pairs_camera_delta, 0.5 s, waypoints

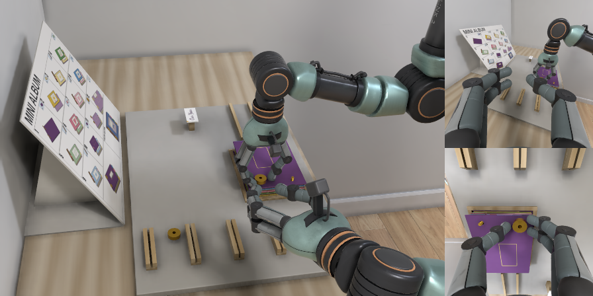R 81 58 1100, -3 81 59, -97 11 -21, 26, tips 0 -22 146, 12 21 147, -12 21 146. L 71 69 776, -46 -36 81, 89 -25 39, 23, tips 0 21 145, 12 -20 146, -12 -19 146. Base. Camera 1554, 3 -81 -59

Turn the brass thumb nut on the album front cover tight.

R: position x=+0 y=-1 z=+2 rotation rx=+2.0 ry=-51.5 rz=-37.6 grip=-1 thumb thumb_x=+0 thumb_y=+1 thumb_z=+0 index index_x=+0 index_y=+0 index_z=+0 middle middle_x=+0 middle_y=+0 middle_z=+0 | L: position x=+0 y=+1 z=+1 rotation rx=+0.1 ry=+0.4 rz=-0.3 grip=+1 thumb thumb_x=+0 thumb_y=+0 thumb_z=+0 index index_x=+0 index_y=+0 index_z=+0 middle middle_x=+0 middle_y=+0 middle_z=+0 | base forward=+0 left=+0 turn_left=+0.0
